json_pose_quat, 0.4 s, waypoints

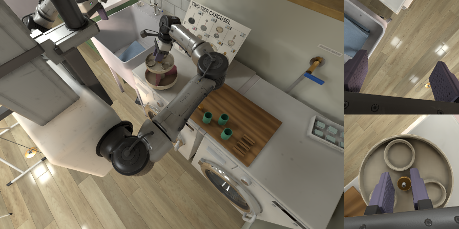R 482 101 194, -35 24 -91, 58 82 0, 27. L 375 377 320, 7 -19 -98, -94 -34 0, 94. Base. Camera 37 -388 770, 35 31 -88, 64 -77 -2
{"right": {"position": [0.482, 0.101, 0.194], "rotation": [0.207, -0.295, -0.931, -0.065], "gripper": 0.027}, "left": {"position": [0.375, 0.377, 0.320], "rotation": [0.058, 0.813, -0.572, 0.087], "gripper": 0.094}, "base": [0.000, 0.000, 0.000]}

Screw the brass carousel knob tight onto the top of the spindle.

{"right": {"position": [0.481, 0.073, 0.228], "rotation": [0.172, -0.210, -0.962, -0.039]}}
